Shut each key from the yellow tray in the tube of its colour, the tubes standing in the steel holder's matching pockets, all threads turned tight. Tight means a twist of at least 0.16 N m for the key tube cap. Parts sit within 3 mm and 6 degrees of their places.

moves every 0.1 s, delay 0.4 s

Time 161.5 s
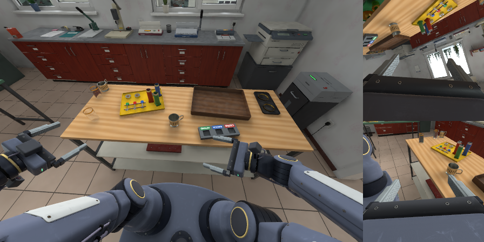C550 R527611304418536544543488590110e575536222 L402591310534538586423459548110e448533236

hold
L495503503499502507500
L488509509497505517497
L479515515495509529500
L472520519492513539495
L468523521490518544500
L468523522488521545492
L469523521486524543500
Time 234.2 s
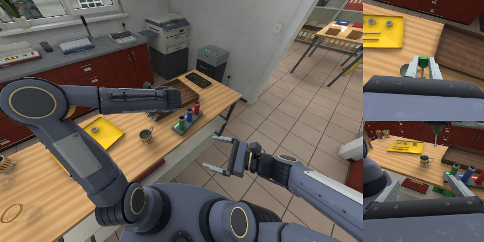C550 R527611304418536544543488590110e575536222 L460608362440562550562498578023e425544300

L553506511509501512500e577513498
L539511508508501510500e562515496
L524515505506501508500e545515496
L509511502503500505500e524509497
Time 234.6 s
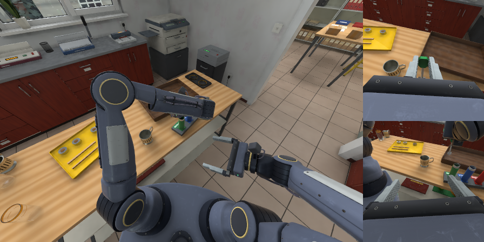C550 R526611304418536544543488590110e575536222 L485610368429541557563499578023e455549316

L502504501501500502500
hold
hold
hold
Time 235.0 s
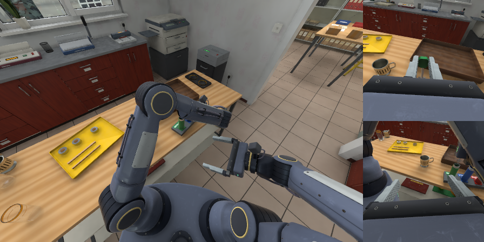C550 R526611304418536544543488590110e575536222 L500615371425525561563500578023e481555315

hold
L497500499
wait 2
L499499499
hold
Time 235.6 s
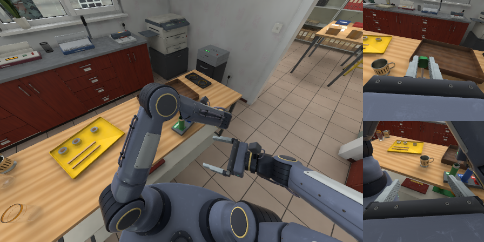C550 R526611304418536544543488590110e575536222 L500615372425524561563500578023e484556314

hold
L499506499e505501498
L499512498e511501495
L500515498e514502493
L500516499e514503494
L499521499e513508499
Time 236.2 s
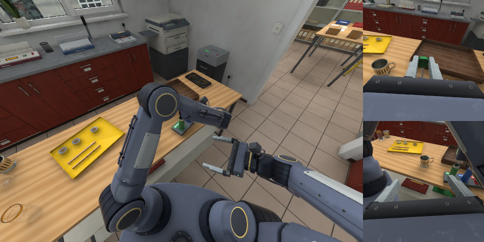C550 R526611304418536544543488590110e575536222 L499616372425524561563500578023e484555314

L499526499
L499527500
L499524500
L499519499
